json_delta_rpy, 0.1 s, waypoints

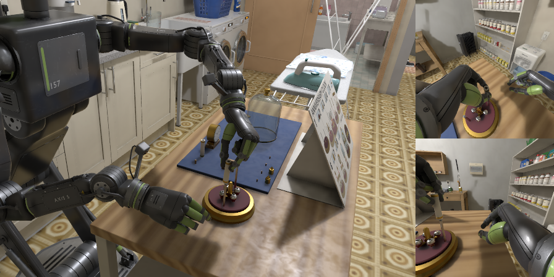R 589 -129 77, 58 50 -64, 82 -36 46, 0, tips 15 37 124, 16 57 126, 6 44 75, -10 40 66, -21 39 59. L 600 -15 158, -12 -52 -85, -95 32 -6, 2, tips 15 -35 124, 16 -59 125, 7 -45 65, -10 -42 58, -22 -41 52. Base. Camera 814 -677 596, -34 81 -47, 91 41 6

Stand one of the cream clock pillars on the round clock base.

{"right": {"position": {"x": 0.2, "y": 0.0, "z": -0.1}, "thumb": {"thumb_x": -0.1, "thumb_y": 0.1, "thumb_z": 0.0}, "index": {"index_x": -0.3, "index_y": 0.2, "index_z": 0.2}, "middle": {"middle_x": 0.0, "middle_y": 0.1, "middle_z": 0.1}, "ring": {"ring_x": -0.1, "ring_y": 0.8, "ring_z": -0.5}, "little": {"little_x": 0.4, "little_y": -0.9, "little_z": 0.3}}, "left": {"position": {"x": 0.3, "y": 0.1, "z": -4.2}, "rotation": {"roll": 0.6, "pitch": 0.4, "yaw": 0.0}, "grip": 0.00, "thumb": {"thumb_x": 1.6, "thumb_y": -6.9, "thumb_z": -2.0}, "index": {"index_x": 0.9, "index_y": 6.3, "index_z": -2.0}, "middle": {"middle_x": 0.0, "middle_y": 0.0, "middle_z": 0.2}, "ring": {"ring_x": -0.1, "ring_y": -0.2, "ring_z": -0.3}, "little": {"little_x": 0.4, "little_y": 0.0, "little_z": 0.0}}, "base": {"forward": -0.2, "left": 0.0, "turn_left": 0.0}}
